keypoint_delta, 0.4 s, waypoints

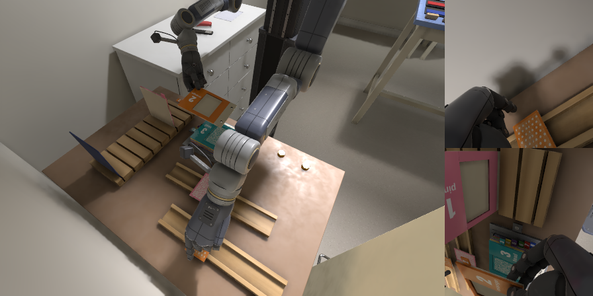R -77 429 574, 42 6 -91, -17 99 -1, 0, tips 15 39 124, 24 54 125, 5 53 125, -10 43 56, -22 42 51. L -39 518 141, 0 100 0, 50 0 87, 66, tips 15 9 124, 15 -101 125, 6 -44 74, -10 -40 66, -21 -39 59. Base. Camera 571, 1 79 61, 100 -1 0

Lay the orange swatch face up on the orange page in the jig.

R502557494481502491486502494t503520492i498491496m500491495r500500500l501500500 L499500499499501497503501505t500500500i500498500m500500500r500500500l500500500 B500500500
